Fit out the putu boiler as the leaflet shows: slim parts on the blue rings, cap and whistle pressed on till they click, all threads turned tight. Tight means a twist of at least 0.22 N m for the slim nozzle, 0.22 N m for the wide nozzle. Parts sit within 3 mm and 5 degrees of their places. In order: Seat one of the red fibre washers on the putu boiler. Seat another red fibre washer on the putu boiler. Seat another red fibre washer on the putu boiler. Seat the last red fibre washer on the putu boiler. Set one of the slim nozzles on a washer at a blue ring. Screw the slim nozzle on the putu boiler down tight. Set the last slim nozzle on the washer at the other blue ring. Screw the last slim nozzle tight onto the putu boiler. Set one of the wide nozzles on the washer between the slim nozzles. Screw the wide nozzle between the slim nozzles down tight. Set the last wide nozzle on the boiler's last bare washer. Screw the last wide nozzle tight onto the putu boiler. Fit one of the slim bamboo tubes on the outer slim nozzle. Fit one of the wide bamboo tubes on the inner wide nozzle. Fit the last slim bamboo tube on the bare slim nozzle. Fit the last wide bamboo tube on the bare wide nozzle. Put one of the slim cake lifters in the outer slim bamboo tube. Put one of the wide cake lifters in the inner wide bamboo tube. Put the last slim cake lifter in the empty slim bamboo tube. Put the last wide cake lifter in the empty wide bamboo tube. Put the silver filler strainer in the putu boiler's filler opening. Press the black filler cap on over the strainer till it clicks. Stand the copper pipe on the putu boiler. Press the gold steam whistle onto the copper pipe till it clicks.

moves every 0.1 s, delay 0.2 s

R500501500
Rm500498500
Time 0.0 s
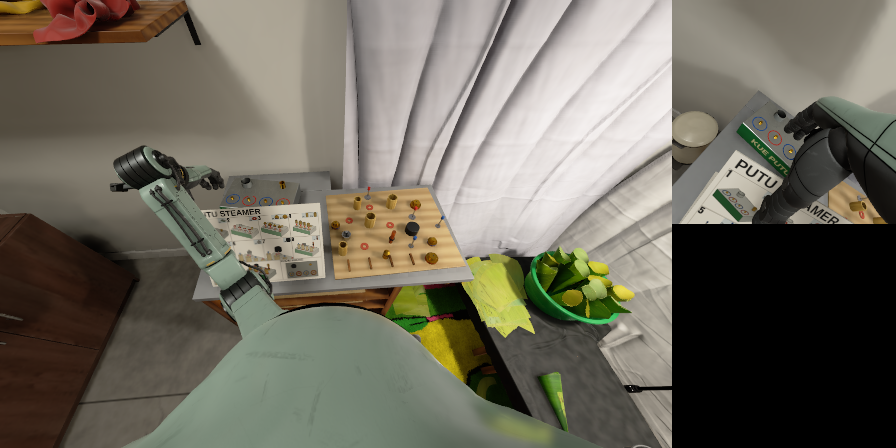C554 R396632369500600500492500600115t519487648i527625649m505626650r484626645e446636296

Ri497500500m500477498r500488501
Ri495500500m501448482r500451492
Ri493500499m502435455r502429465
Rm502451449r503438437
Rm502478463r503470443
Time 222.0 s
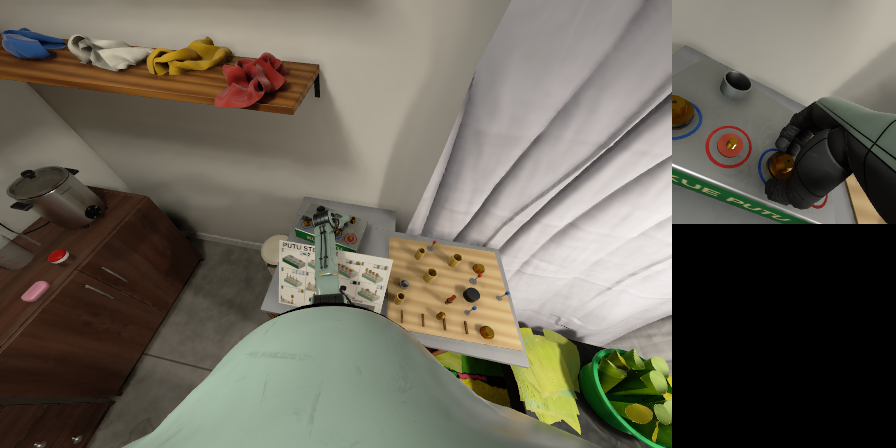C554 R502723405501600500539500592045t520524649i531588650m508588650r487549579e504656291

R502502500500475501500
R502501501500475501500
R501502500500475501500
R501502500500475501500
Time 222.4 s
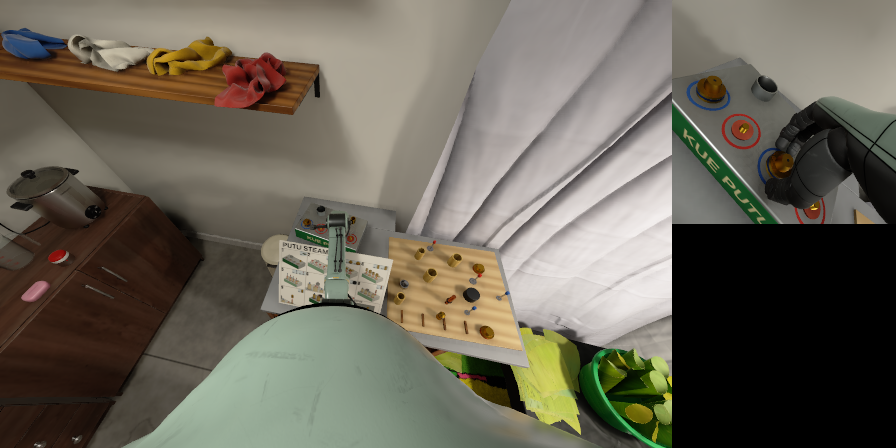C553 R502723405501600500506500600045t520524649i531588650m508588650r487549580e507656289

R502502500500475501500
R502502500499475501500
R502502501499474501500
R501502501499473501500
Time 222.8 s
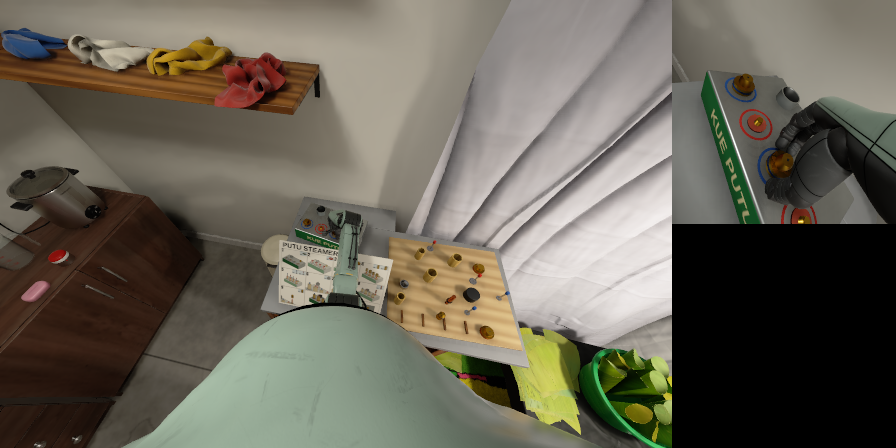C553 R502723405501600501463500593045t520524649i531588650m508588650r487549580e513654294

R501502500499472501500
R501501500499473501500
R502502501499474501500
R502502502499475500500
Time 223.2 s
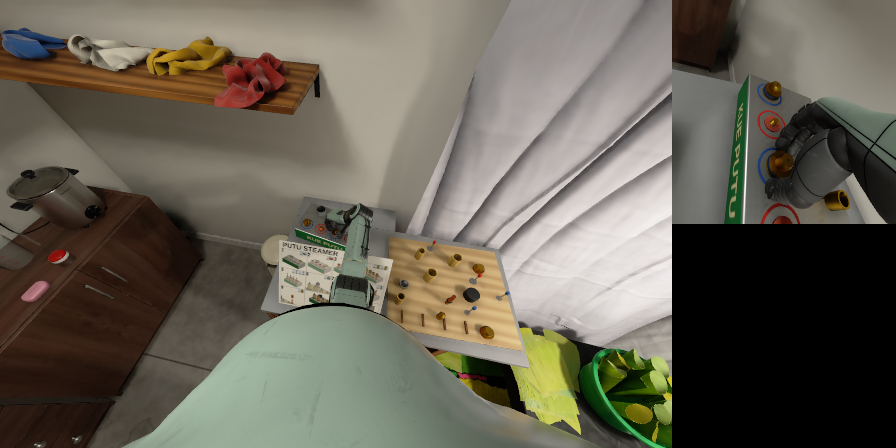C554 R502723404500600501428500570045t520524649i531588650m508588650r487549580e518646305

R502502502499483500500
hold
hold
R501501501500500501500
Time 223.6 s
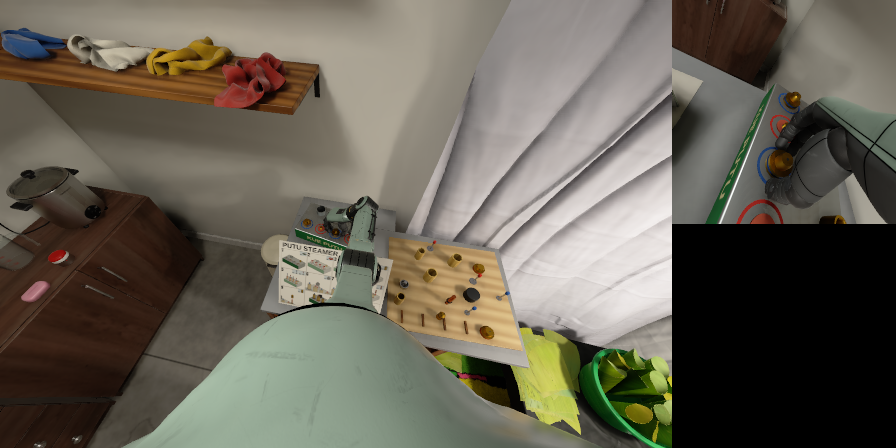C554 R502723404500600500413500550045t520524649i531588650m508588650r487549580e521637315

hold
Rt500502500i500497500m500498500
Rt500505500i500495500m500495500
R501503502500501500500i500495500
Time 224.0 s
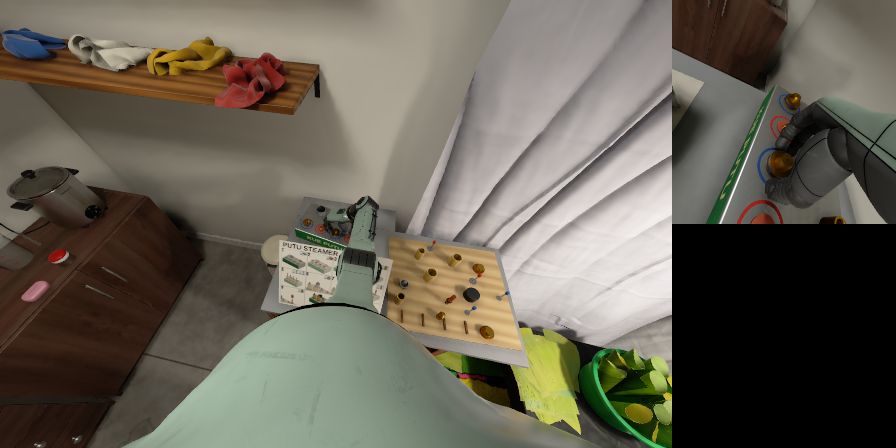C554 R502723405500600500413500550044t520524649i531587650m508588650r487549580e521637315

R501502501500502500500t500504500i500495500m500495500
R501502501500502500500t500504500i500495500m500495500
R502503501500502500500t500499500i500495500m500495500
R502503502499503500500t500502500i500499500m500499500
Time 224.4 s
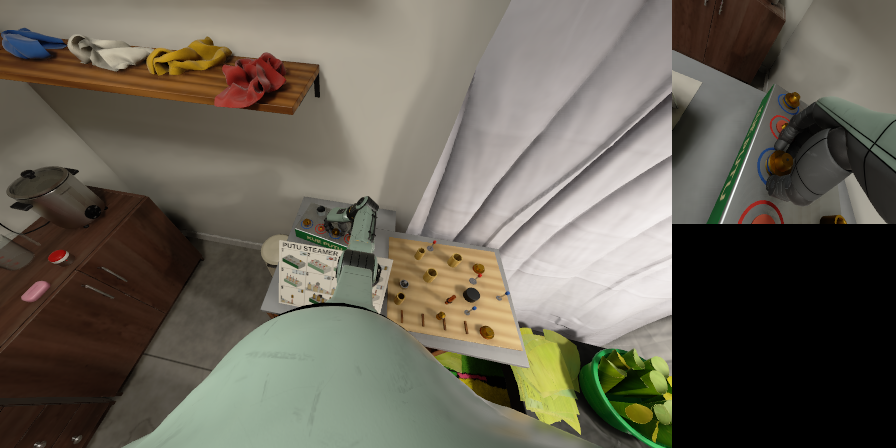C553 R502723405500600500414500552034t520529649i531581650m508582650r487549580e521638314

R502503501499506500500t501514497i499494498m500494498r500500498
R502503501500511500500t502527492i498489496m500489495r500500496
R501502501500519500500t503531490i498485495m500486494
R501502501500526500500r500500496
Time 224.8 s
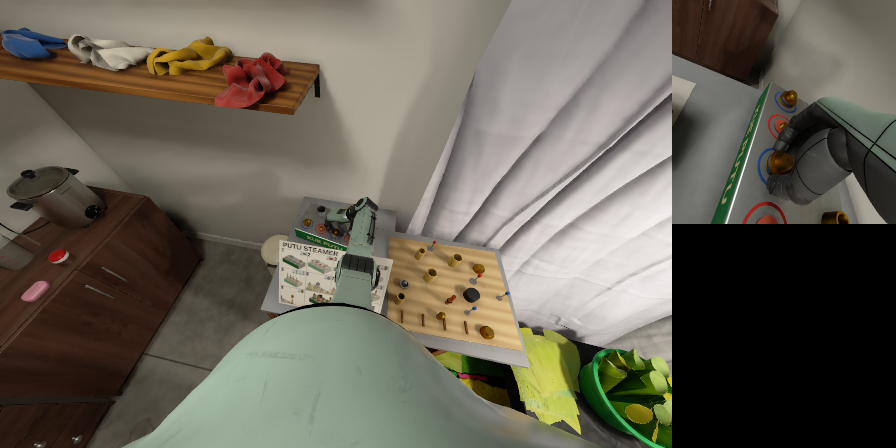C554 R502723404500600500420500560031t520531648i531580650m508581650r487549578e520642310

R501501501501528500500t503530490i498484495m499484494r500500497
R501501501501528500500r500500497
R501502501500528500500i497485496r500501497
R501501501500526500500
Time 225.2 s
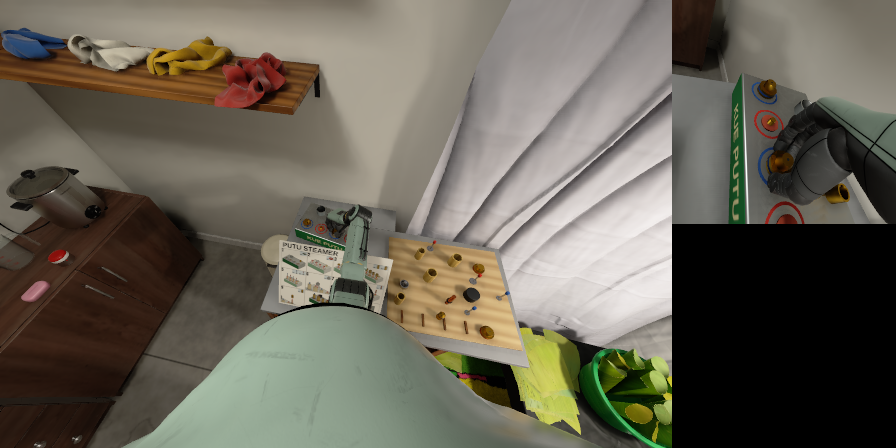C554 R502723404499600500452500587029t520532648i532579649m508581650r487549573e515652297

R501501501500525500500r500501497
R501502501500525499500
R501502501501525499500r500501497
R501502501500525500500
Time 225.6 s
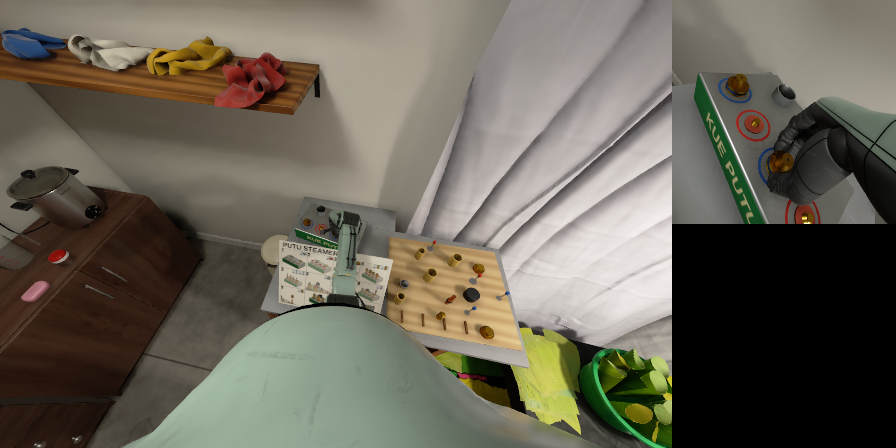C554 R502723404499600500485500599029t520531648i531579650m508581649r487550570e511655292

R501501501500525500500
R501502501500525500500r500501499
R501502501500526500500
R501501501499527500500
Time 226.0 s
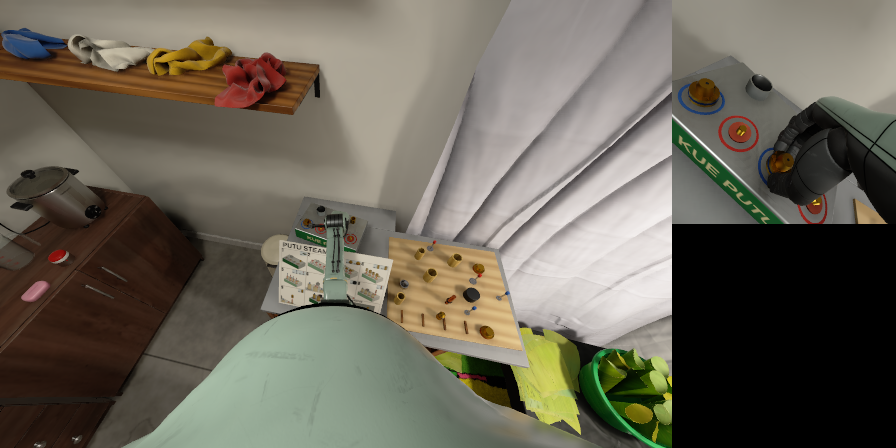C554 R502723405499600501528500596029t520531648i531579650m508581650r487551568e506656289

R501502501499527499500
R501502501499529499500
R501502501500531500500
R501502501500530500500
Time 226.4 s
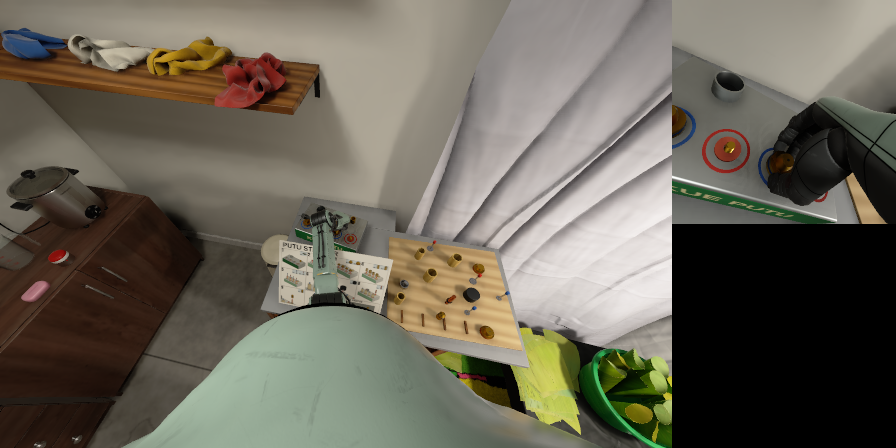C553 R502723405500600501566500575029t519531648i531579650m508581650r487552568e501653295

R501502501499528500500
R501502501498527500500
R501502500498520500500t508531490
hold
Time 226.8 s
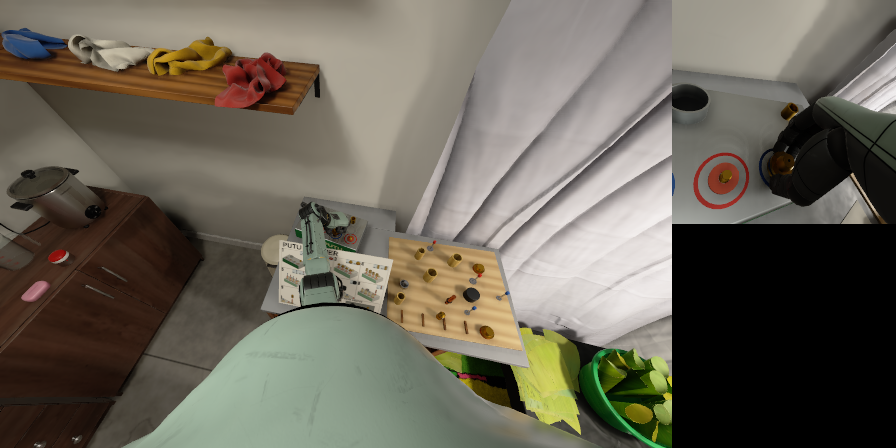C553 R502723405500600502589500545029t516531648i531578650m508581650r487552568e497648303

R501501499499502500500
Rt512531490
hold
hold
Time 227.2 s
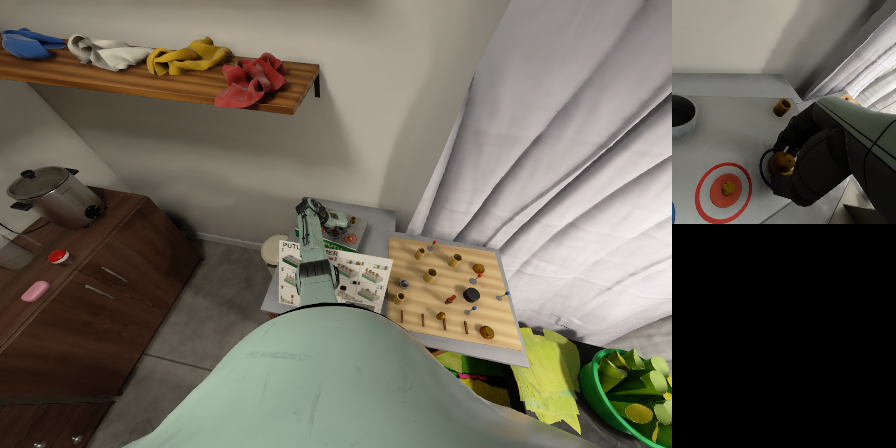C553 R501723405500600501594499534029t515531648i531577650m508582650r487552568e495642310

R501501499
R501500498t513531490
R500500498
hold
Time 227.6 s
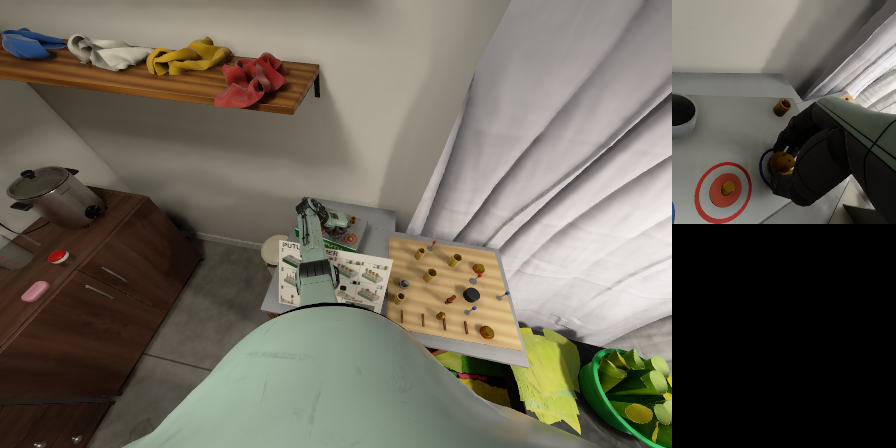C554 R501723405500600501594499534029t516531648i531578650m508582650r487552568e495642309

hold
Rt506516496i498493498m499491497
R500500498500500500500t499500500i500499500m500499500
Rt499499500i500501500m500501500
R501501498499500501500
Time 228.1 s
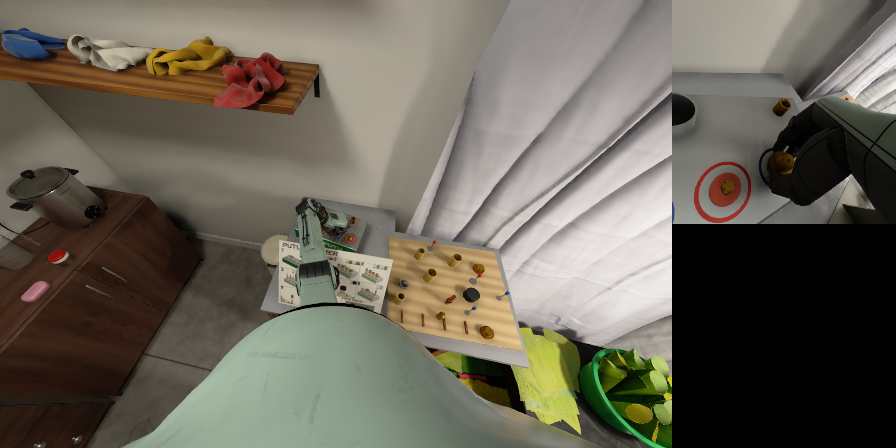C554 R501723405500600501594499535030t517531648i531579650m508582650r487552568e495643308

R501501499499499501500t500499500
R501500499t500499500i499500500m500500499
R501495498500500500500t500495500i500504500m500504500r500500501
R503487498t502493500i499510499m500508499r500498505
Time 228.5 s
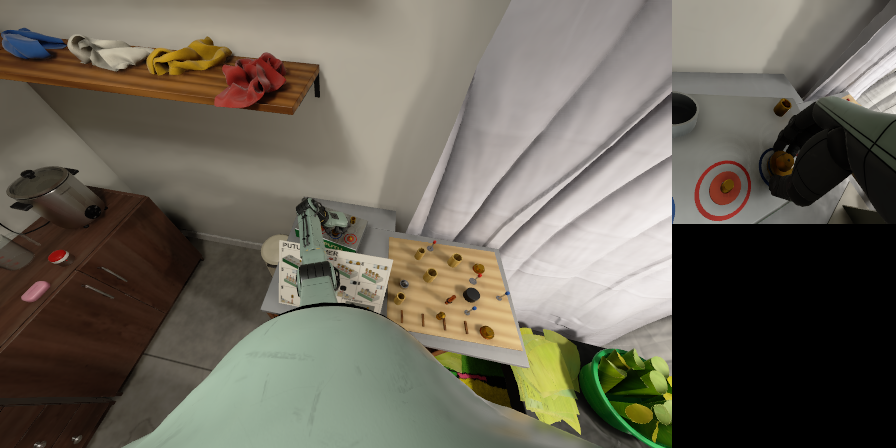C554 R501723405500600500593500536034t516529648i532581650m508584650r487552568e495643308

R509479497t502490500i499514499m500511499r500499506
R518475497t502492501m500509500r500499506
R530479494t501495500i500505500m500504500r500499506
R540485492r500499506
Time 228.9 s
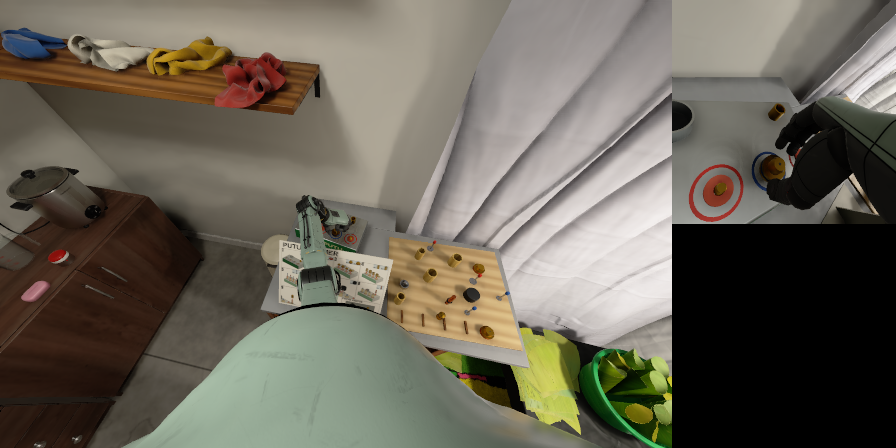C554 R503717404500600501593500536049t518523648i531589649m508591649r487550572e496645306

R547493490t501499500m500499500r500499505
R552499489
R553503487500499500500
R553503487
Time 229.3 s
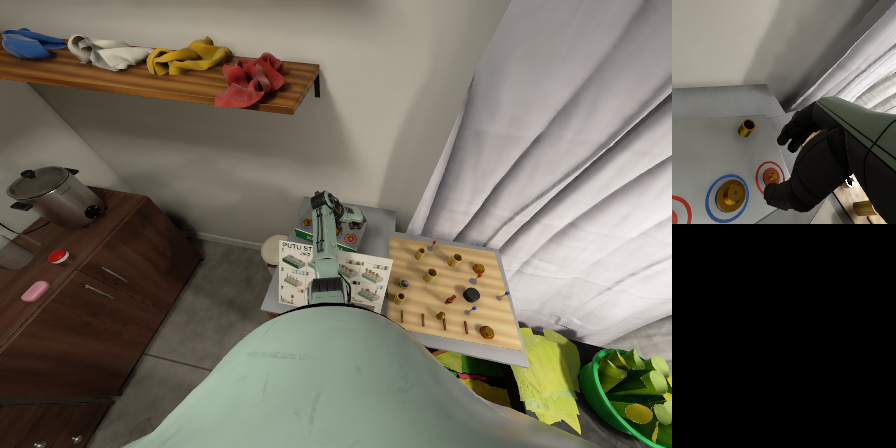C554 R519709401500600501593500536058t519518648i531595649m508596650r487549579e503650300

R553503485
R553503484
R552503483500500499500
R551504481
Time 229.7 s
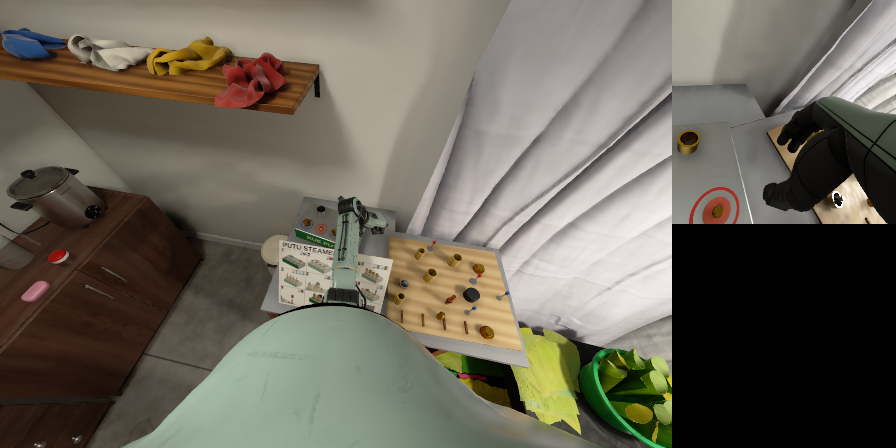C554 R542709395499600500593501537058t519517649i531595649m508595650r487549580e512654294

R551503480
R551503478500499500500
R549504476
R548504475
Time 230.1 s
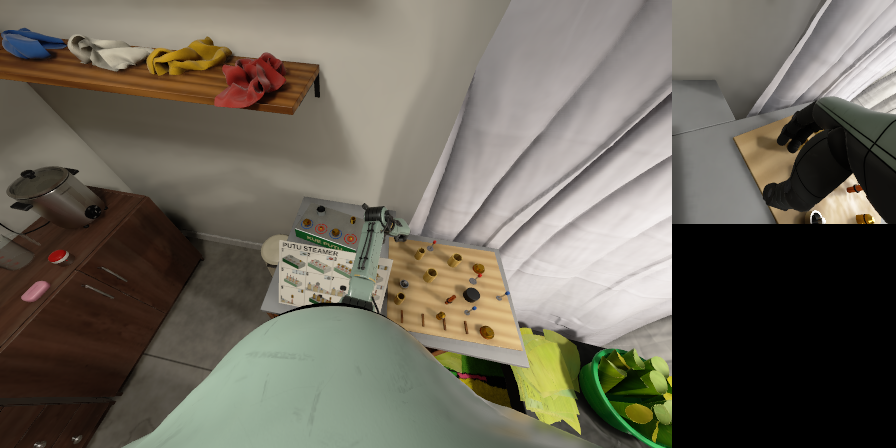C554 R565710387500600500593500537058t519517649i531595649m508595650r487549580e520656289

R547503473500500499500
R546503471
R544504469
R543504468
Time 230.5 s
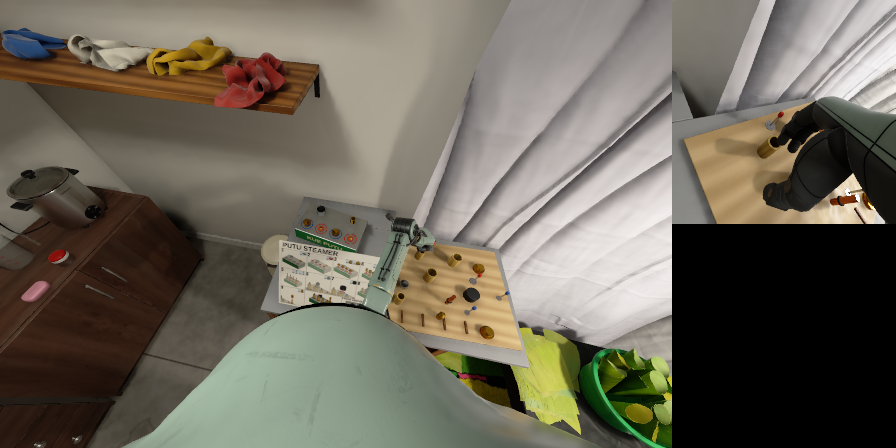C554 R589711373500600500592500538058t519517649i531595649m508595650r487549580e528657281

R542504466
R541504465500499499500
R539504463
R538504462
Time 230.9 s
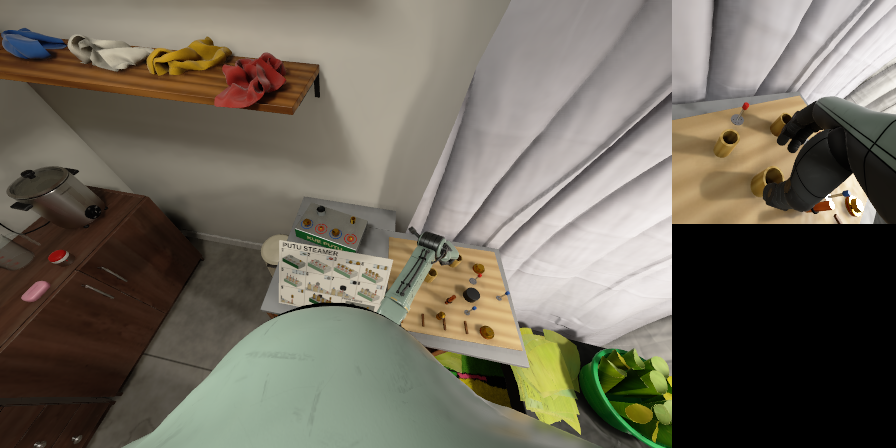C554 R606711360500600501592500538058t519517649i531595649m508595650r487549580e532658277

R537504461
R536505459499500500500
R535506458
R534508458
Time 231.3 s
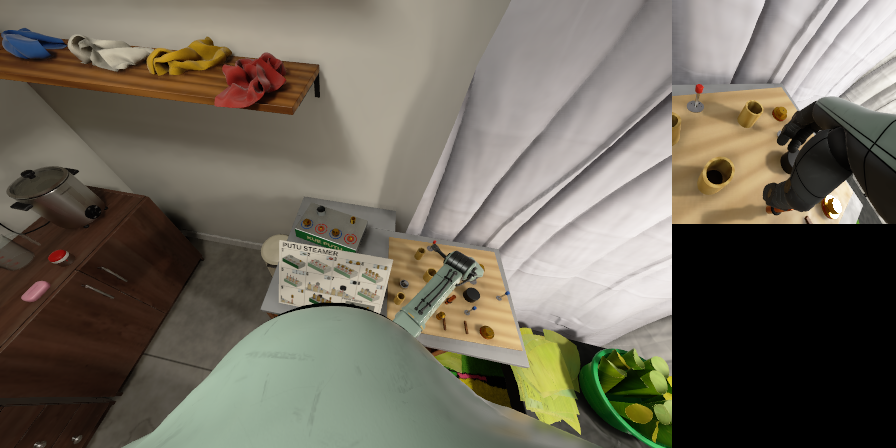C554 R624712341500600501592500539058t519517649i531595649m508595650r487549580e538659269

R532513459
R531517459500499500500
R530520459
R528521461
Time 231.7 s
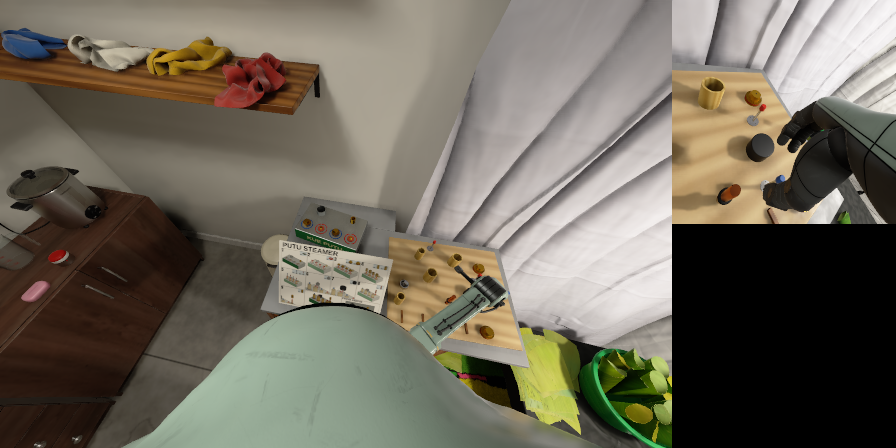C553 R638716322500600500592500540058t519517649i531595649m508595650r487549580e544658263

R524519466
R520516472
R515512480
R511509488
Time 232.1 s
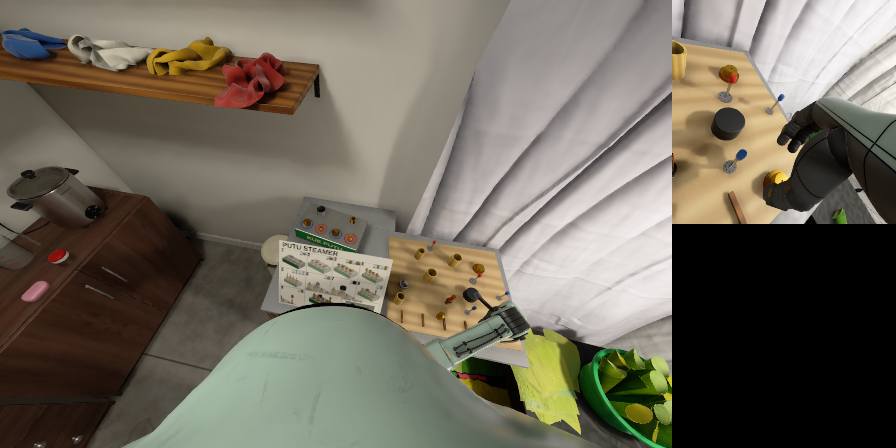C553 R649723305499600501592500540058t519517649i531595649m508595650r487549580e550656259

R506507495
hold
hold
hold
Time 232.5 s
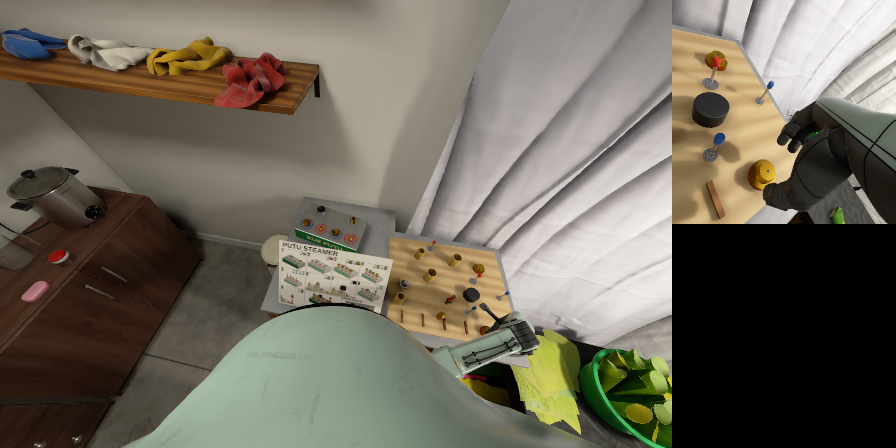C553 R652725300500600501592500540058t519517649i531595649m508595650r487549580e551656258

hold
hold
R504505502
hold
hold
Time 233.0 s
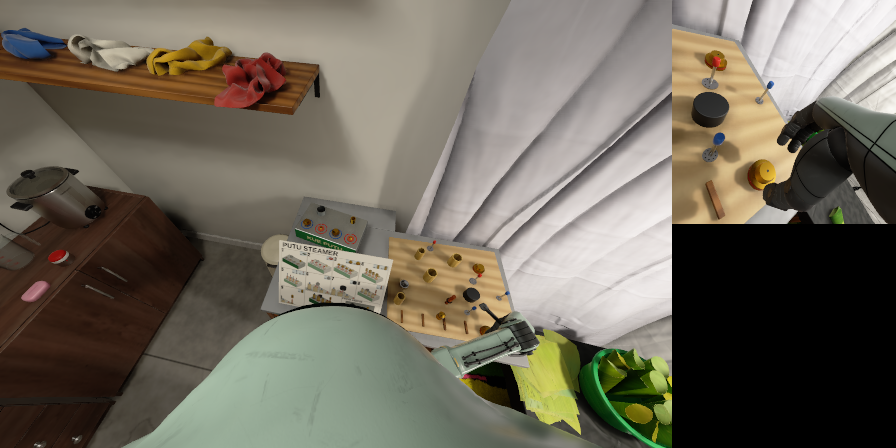C554 R652725300500600500592500540058t519517649i531595649m508595650r487549580e551656258

hold
R503505500
R503510500e479516495
R503515501e479522495
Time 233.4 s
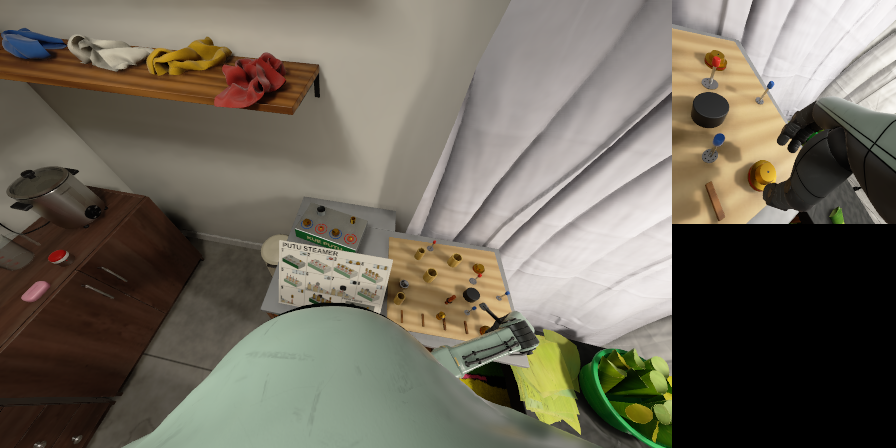C554 R652726300500600500592500540058t519517649i531595649m508595650r487549580e552655258

R503516501e479524495
R503511501e479519495
hold
hold
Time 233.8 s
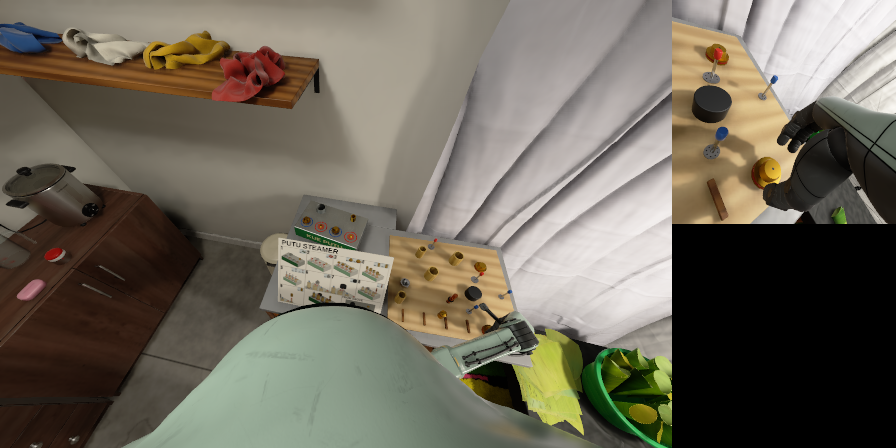C554 R652726300500600500592500540058t519517649i531595649m508595650r487549580e551655258

hold
hold
R503512501
R503519501
R503521501
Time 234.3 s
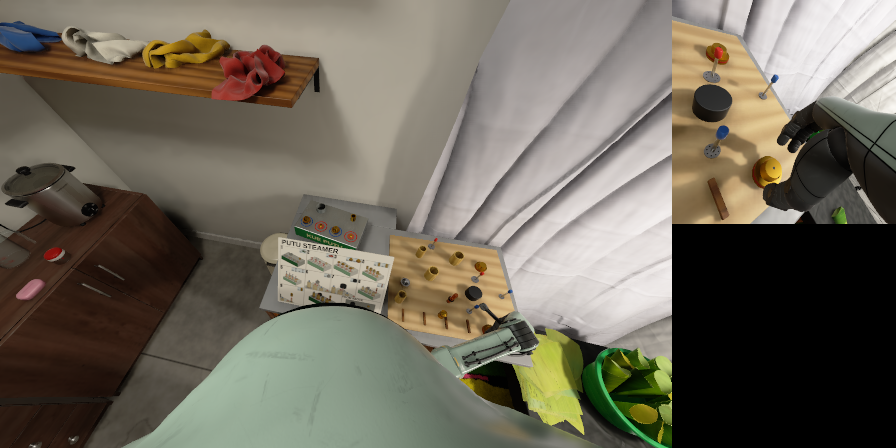C554 R652726300500600500592500540058t519517649i531595649m508595650r487549580e552655258

R504520501
R504517501
R503513501
R503509501
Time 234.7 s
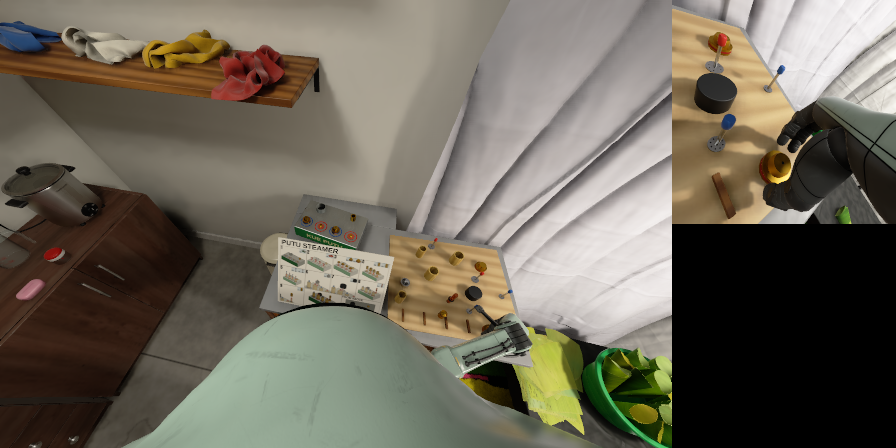C554 R652733300500600500592500540058t519517649i531595649m508595650r487549580e553654259

hold
hold
Rt500504500i500497500m500497500
Rt500505500i500496500m500495500
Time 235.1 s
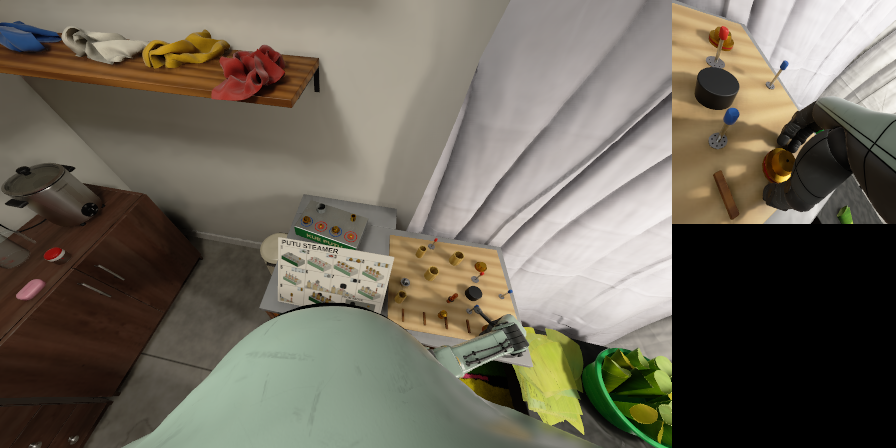C553 R653735300500600500592500540059t519517649i531594649m508595650r487549580e554654259

Ri500496500
Rt500505500i500496500m500495500
Rt500505499i500496500m500495500
Rt500505499i500496500
Rt500505500i500496500m500495500
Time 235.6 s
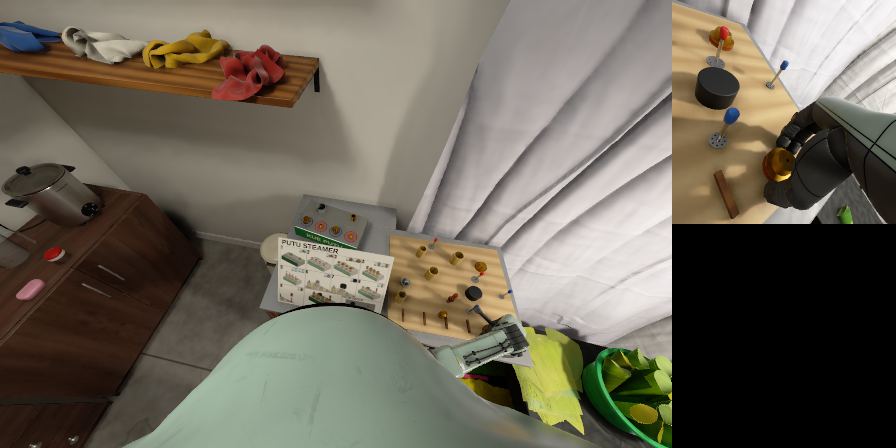C553 R652735300500600500592500540049t519521649i531589649m508589650r487549580e554654259

Rt500499500i500496500m500501500
Rm500501500
Rt500505499i500499500m500498499
Rt501513498i499497499m500494498r500500497
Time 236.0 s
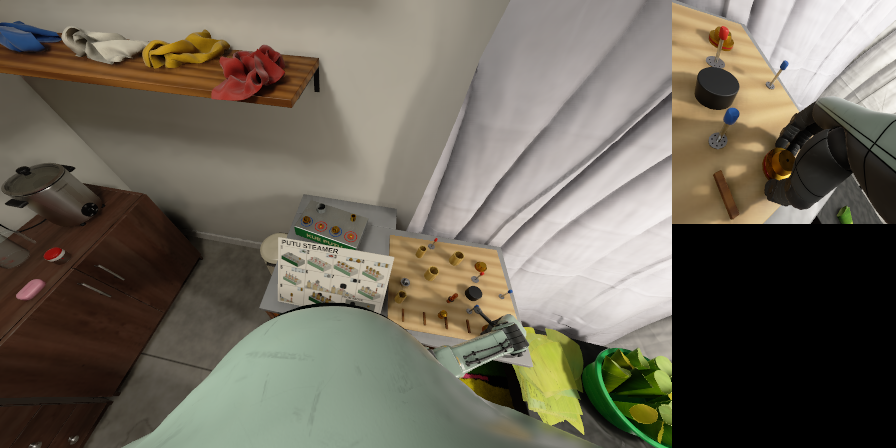C554 R653735300500600500592500540045t519522649i531586650m508587650r487549580e554654259

Rt502520497i499493499m500490498r500500496
R503501501t502520497m500491498
R503494501i499491499m500490498r500500497
R501484504499499500500t501518496i499490498r500500497
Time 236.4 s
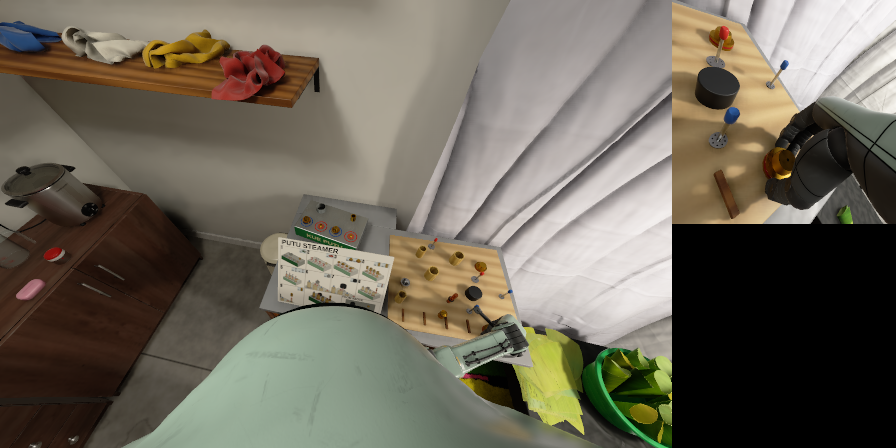C553 R652735300500600500592500540042t520525648i531586650m508586650r487549576e554654259

R497475509499497500500r500500497
R493468516500494500500r500500497
R488463523500492500500r500501497
R484466529500490500500
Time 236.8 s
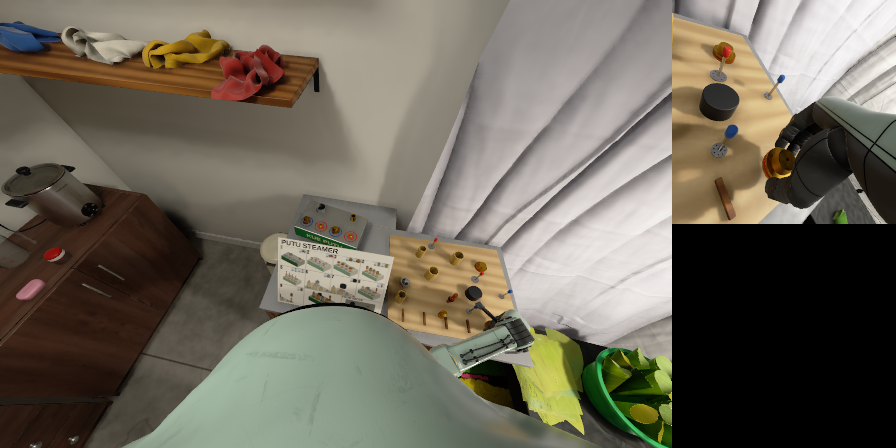C553 R650723304500600500590500544042t520525649i531585650m508586650r487549573e550656259

R481474533500489501500t501519496r500501497
R477483537500487501500
R473489542501485501500r500501497
R471494544501484501500
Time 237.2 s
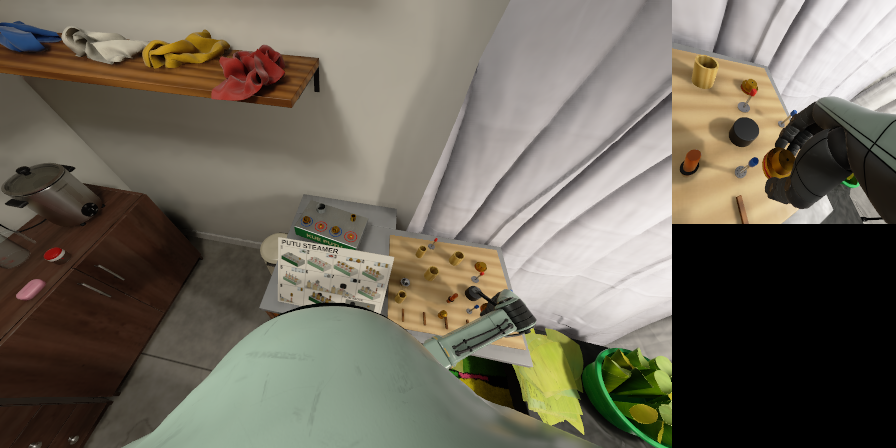C554 R640710318501600499581500559041t520525649i531585650m508585650r487550569e545658262

R470497545500484501500
R469499544500484501500
R468499543501483501500
R466499542501483501500
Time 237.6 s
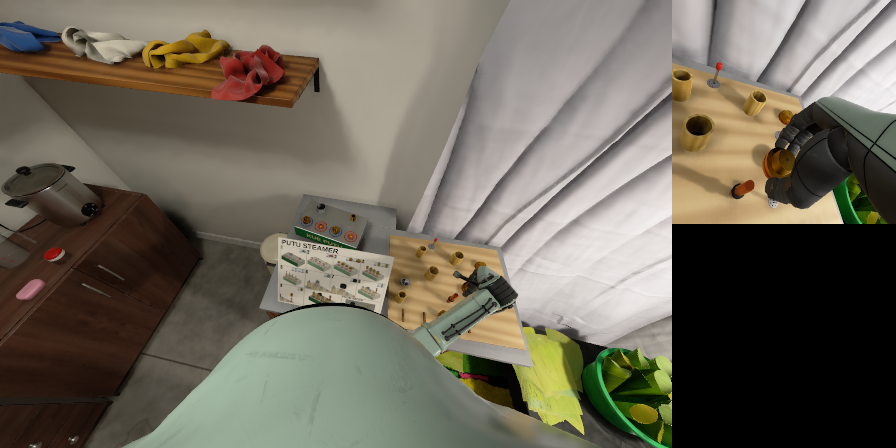C554 R626708337501600499564500577041t520525649i531585650m508585650r487551568e542658266

R465499542500483501500
R465499541500483500500
R464499540501484500500
R462499538501484501500
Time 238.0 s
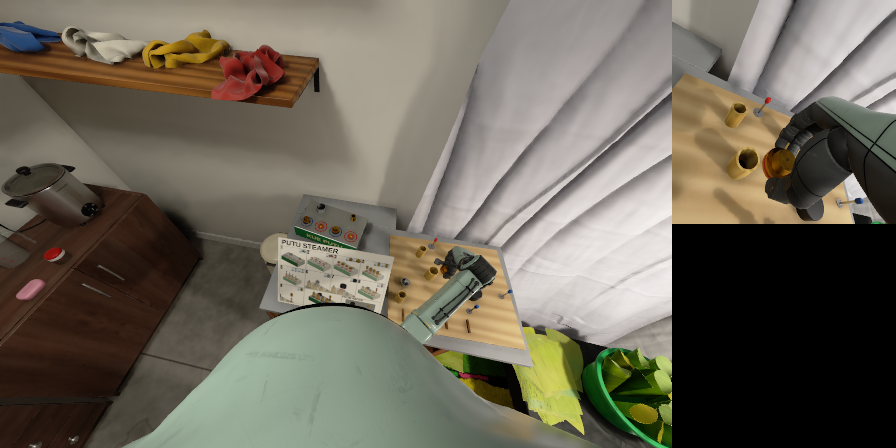C554 R609706355501600499542501591041t520525649i531585650m508585650r487551568e540657272

R461499536501483501500
R459500535501483501500
R458500534500483501500
R457499533500483501500
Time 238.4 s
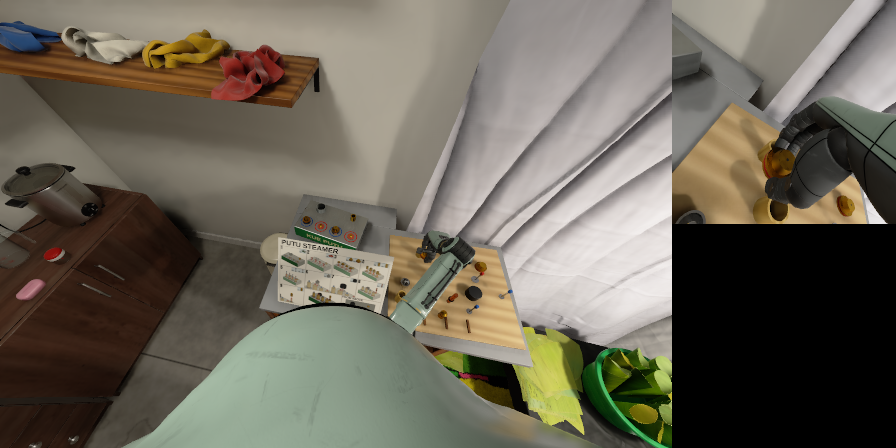C554 R593705369501600500521500598041t520525649i531585650m508585650r487551568e538657276

R457500531500483501500
R455501528500483501500
R454501527501484501500
R453501526501484501500
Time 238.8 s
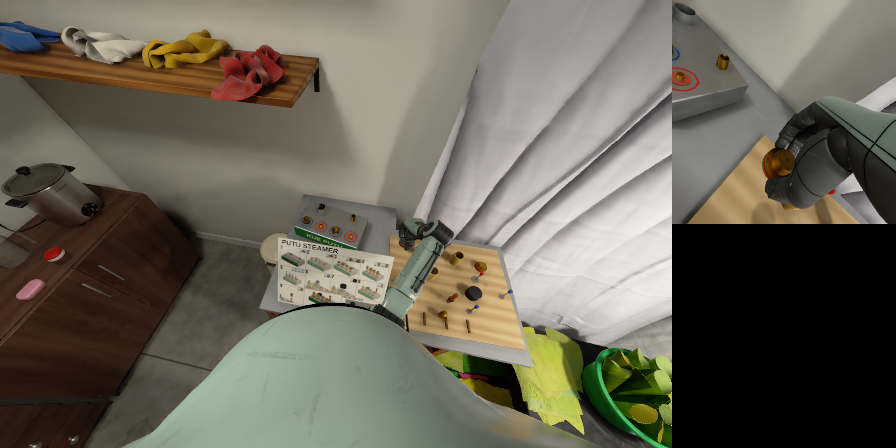C554 R570704384500600499491501600041t520525649i531585650m508585650r487551568e535654284

R452501524500483501500
R452501523500483500500
R452501521500484500500
R451501520501484501500
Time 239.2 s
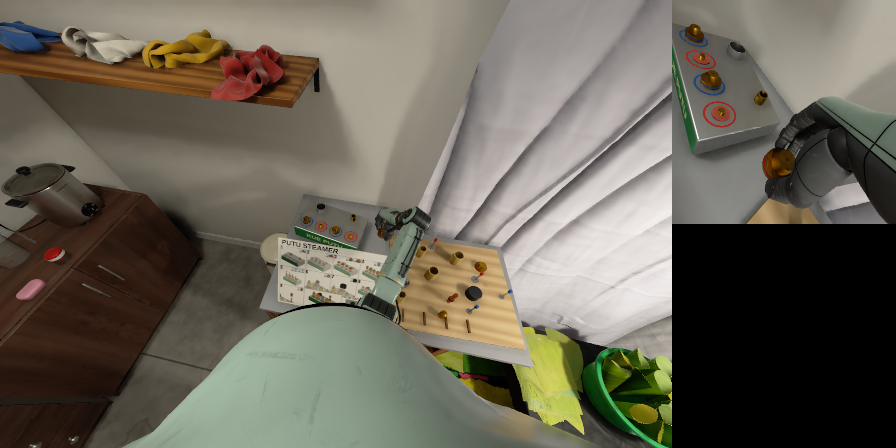C554 R551704393501600499469501595041t520525649i531585650m508585650r487551568e532653290

R450501519501484501500
R450501517500484501500
R449500516500484501500
R449501515500484501500
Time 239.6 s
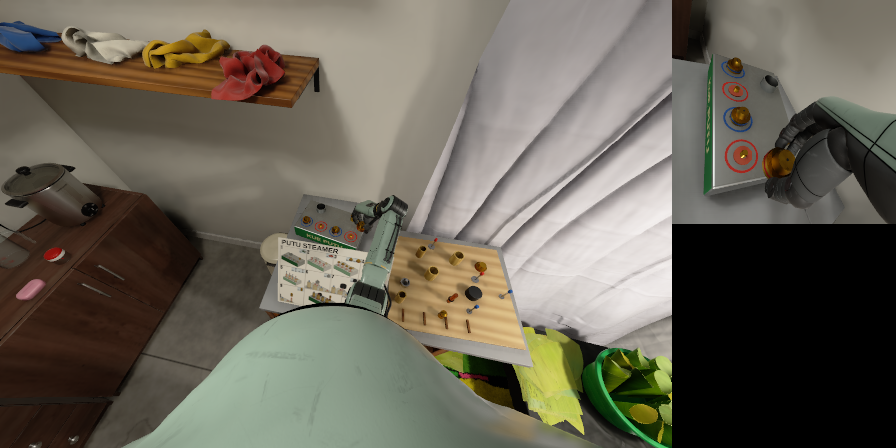C554 R528704401501600500447501585041t520525649i531585650m508585650r487551568e526650297

R449502514500484501500
R450505513500485501500
R453509512500486501500
R460514509501487500500
